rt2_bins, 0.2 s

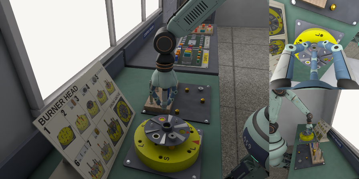R 394 -114 990, 0 -1 -100, -79 62 -1, 22, tips 0 -18 146, 16 10 146, -17 9 146. Base. Camera 542 529 1448, -5 -86 -51, -99 9 -5

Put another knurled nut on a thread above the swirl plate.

0 150 155 131 126 128 162 243 128 128 128 128 128 128 128 128 128 128 128 128
